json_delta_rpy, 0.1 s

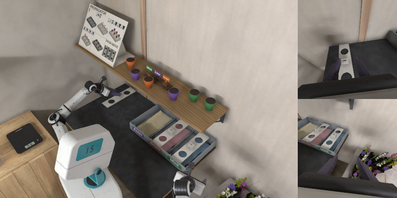R 483 -251 1059, 65 28 -70, 38 -92 0, 77. L 536 638 963, 75 10 -65, 14 -99 1, 54. Base. Camera -77 -660 2153, 43 61 -66, 82 -57 -1

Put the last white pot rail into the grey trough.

{"left": {"position": {"x": 4.5, "y": 5.0, "z": -8.0}}}
